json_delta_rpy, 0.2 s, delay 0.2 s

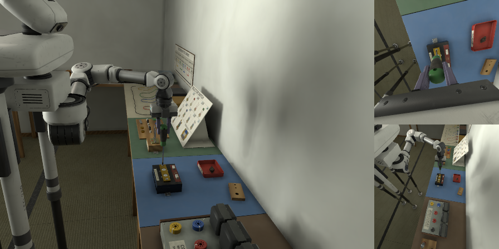R 578 217 227, 2 0 -100, 99 13 2, 31. Base. Camera 491 -907 709, 16 92 -37, 99 -14 7

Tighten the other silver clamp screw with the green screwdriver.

{"arm": {"position": {"x": -1.0, "y": 1.2, "z": 0.0}, "rotation": {"roll": 0.2, "pitch": 0.0, "yaw": -23.9}, "grip": 0.20}}
